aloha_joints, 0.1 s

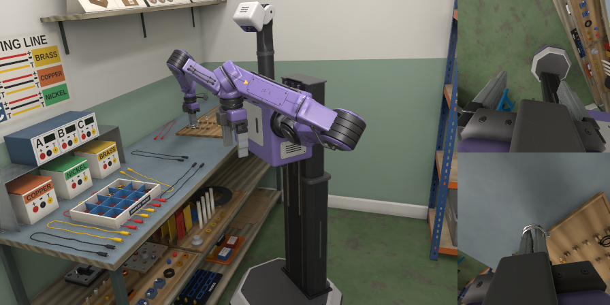R joints 131 24 -81 106 74 -66 -111, 151 -664 95, -1 -1 -100, 21 -98 1, 6. L joints 152 77 67 130 0 -141 111, 318 280 302, 0 0 -100, 0 -100 0, 94. Torso joints 712. Base. Camera 735 1261 714, -35 -86 -37, -91 40 -8
[2.649, 1.346, 1.161, 2.264, -0.009, -2.469, 1.937, 1.00, 2.293, 0.425, -1.411, 1.853, 1.291, -1.158, -1.941, 0.07, 0.712, 0.000, 0.000, 0.000]

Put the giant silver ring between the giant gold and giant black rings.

[2.650, 1.347, 1.161, 2.263, -0.007, -2.470, 1.937, 1.00, 2.262, 0.240, -1.298, 1.952, 1.316, -1.145, -1.695, 0.10, 0.712, 0.000, 0.000, 0.000]
